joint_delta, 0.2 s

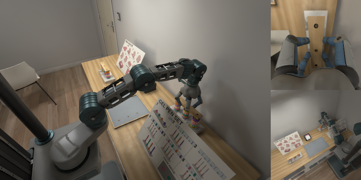R joints -26 35 59 42 0 79 37, 737 -5 138, 1 0 -100, 70 -71 1, 59, tips 0 -38 158, 40 0 157, 0 41 158, -38 0 157. Torso joints 581. Base. Camera 218 -404 757, 31 71 -64, 89 -44 -5

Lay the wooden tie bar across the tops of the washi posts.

R499501502501500497500485t500514496i479500493m504479493r516500494 B500500500
